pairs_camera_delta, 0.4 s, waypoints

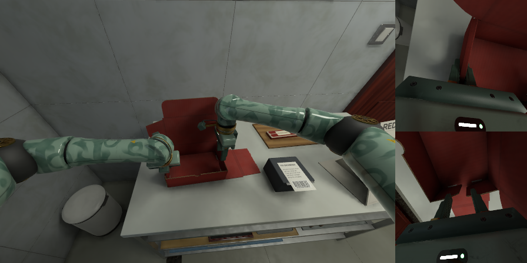R 98 89 552, 0 79 61, -14 -61 78, 45. L -127 145 565, -6 44 89, 99 -9 12, 9. Base. Head -4 41. Camera 1316, 0 -75 -66

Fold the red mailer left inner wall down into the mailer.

R: position x=+1 y=+9 z=+12 rotation rx=+0.9 ry=+0.1 rz=+0.2 grip=-1 | L: position x=-1 y=+14 z=+17 rotation rx=+3.8 ry=-1.1 rz=+1.0 grip=-1 | base forward=+0 left=+0 turn_left=+0.0 | head pan=-0.2 tilt=+0.0
